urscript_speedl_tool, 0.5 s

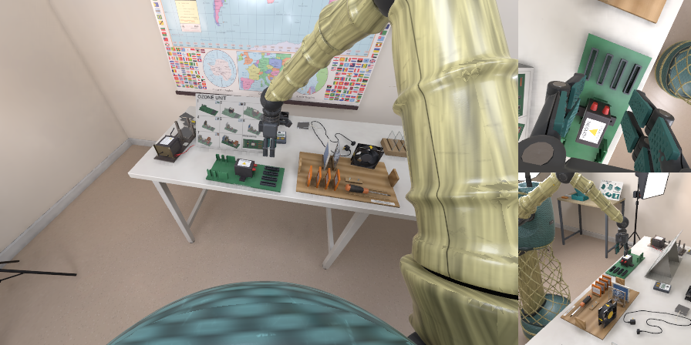R 48 547 683, 0 100 0, -16 0 -99, 58. Camera 732, 0 72 70, 100 0 0

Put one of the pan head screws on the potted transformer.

speedl(in_tool([0.237, -0.016, -0.011, 0.00, 0.00, -0.12]), a=5)
rq_move(150)
